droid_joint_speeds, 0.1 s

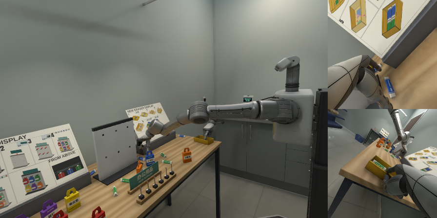R joints 53 53 -60 98 102 -44 -40, 643 -131 -4, 4 20 -98, 18 96 21, 0, tips 27 85 102, 31 119 131, 5 43 70, -10 41 64. L joints 83 49 -112 55 76 -32 40, 870 453 49, 1 28 -96, -100 1 -1, 66, tips 9 5 134, 16 -107 136, 7 -47 80, -11 -43 72. Torso joints 705. Base. Camera 5 1235 553, 62 -76 -17, -78 -62 -7

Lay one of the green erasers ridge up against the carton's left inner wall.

[0.00, 0.01, 0.00, 0.01, -0.01, 0.01, 0.01, 1.00, 0.000, 0.000, 0.000, 0.000, 0.000, 0.000, 0.000, 0.000, 0.000, 0.000, 0.000, 0.000, -0.14, -0.08, 0.04, -0.17, 0.01, 0.09, -0.07, 0.48, 0.007, -0.030, 0.001, 0.000, 0.037, 0.002, 0.000, 0.000, 0.000, 0.000, 0.000, 0.000, 0.000, 0.000, 0.000, 0.00]
